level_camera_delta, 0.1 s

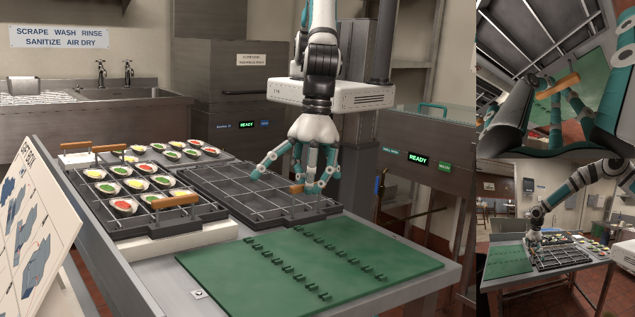R 156 297 896, -6 99 -14, 49 -9 -86, 13, tips 0 -15 146, 111 -36 129, 9 12 149, -8 12 149, -111 -36 130. Base. Camera 377, 1 26 96, 100 -3 0

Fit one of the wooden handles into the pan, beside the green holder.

R499505500500500500487t500504498i500500500m499496498r501497499l499500499 B500500500
